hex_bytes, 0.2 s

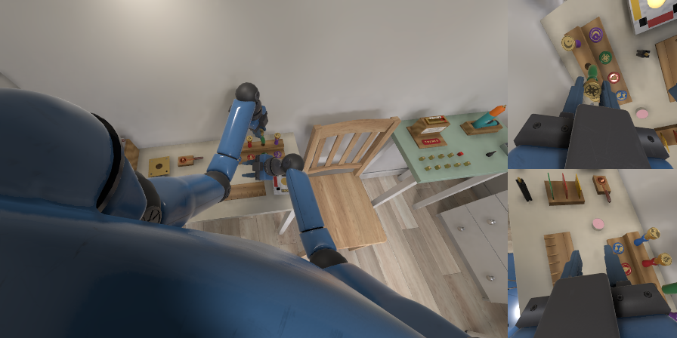R -31 739 391, -72 65 26, 1 -36 93, 39. L 28 693 548, 22 97 9, -48 18 -86, 29. Base. Camera 1644, 0 88 47, 100 0 0

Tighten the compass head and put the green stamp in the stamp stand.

8008008008008008009688116C78546886CF6E0BD9800800800
